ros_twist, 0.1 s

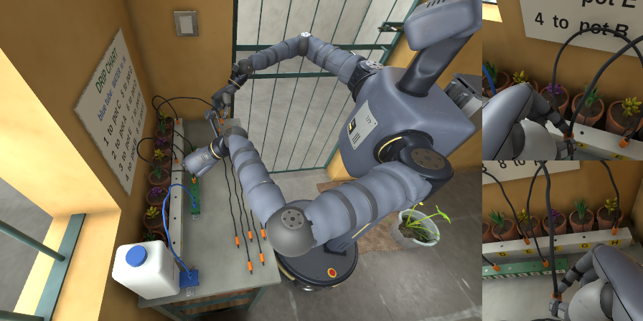R 601 -139 184, -16 66 -74, 98 1 -20, 1, tips 16 36 124, 16 59 125, 6 45 62, -10 43 55, -22 42 51. L 660 122 167, 43 -41 -80, -62 -78 6, 1, tips 16 -35 124, 16 -58 126, 7 -45 63, -10 -43 56, -22 -42 51. Base. Camera 445 585 751, 5 -66 -75, -99 -14 6

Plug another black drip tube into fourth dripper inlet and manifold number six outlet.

right_twist: {linear: {x: 0.036, y: 0.032, z: -0.012}, angular: {x: -0.02, y: 0.00, z: -0.04}}
right_gripper: {position: 0.000}
right_thumb: {thumb_x: 0.000, thumb_y: 0.000, thumb_z: 0.000}
right_index: {index_x: 0.000, index_y: 0.000, index_z: 0.000}
right_middle: {middle_x: 0.000, middle_y: 0.000, middle_z: 0.000}
right_ring: {ring_x: 0.000, ring_y: 0.000, ring_z: 0.000}
right_little: {little_x: 0.000, little_y: 0.000, little_z: 0.000}
left_twist: {linear: {x: 0.145, y: -0.013, z: -0.149}, angular: {x: 0.05, y: -0.16, z: 0.06}}
left_gripper: {position: 0.001}
left_thumb: {thumb_x: 0.001, thumb_y: -0.026, thumb_z: -0.020}
left_index: {index_x: 0.005, index_y: 0.026, index_z: -0.020}
left_middle: {middle_x: 0.000, middle_y: 0.000, middle_z: 0.000}
left_ring: {ring_x: 0.000, ring_y: 0.000, ring_z: 0.000}
left_little: {little_x: 0.000, little_y: 0.000, little_z: 0.000}
cmd_vel: {linear: {x: 0.000, y: 0.000}, angular: {z: 0.00}}
